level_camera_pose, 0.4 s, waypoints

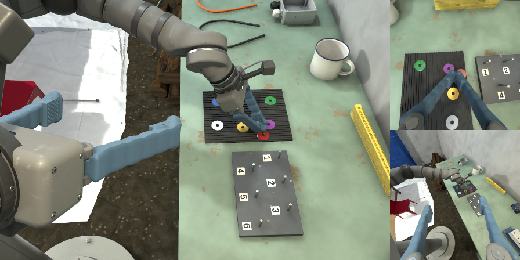R -100 278 212, 25 62 74, 96 -3 -29, 124. L 138 671 487, 52 85 -11, -22 0 -98, 0. Camera 692, -3 82 58, 100 3 0
R475570303525562574596497471124 L534668372552585489478500402000

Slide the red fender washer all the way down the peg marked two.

R475570303525562574595497470124 L538669367552585489478500402000
